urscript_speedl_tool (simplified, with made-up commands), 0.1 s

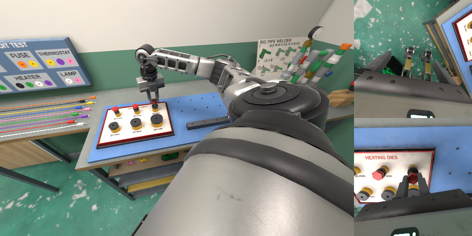R -115 360 472, 0 100 0, 91 0 42, 24. L -338 157 2, 0 100 0, 60 0 80, 110. Base. Head -53 46. Camera 1215, 0 72 70, 100 0 0

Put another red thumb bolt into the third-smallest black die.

right: speedl(in_tool([0.000, 0.001, 0.039, 0.00, 0.00, 0.00]), a=5)
right: rq_move(253)
left: speedl(in_tool([0.000, 0.000, 0.000, 0.00, 0.00, 0.00]), a=5)
left: rq_move(0)
set_base([0.000, 0.000, 0.00])
set_head([0.00, 0.00])
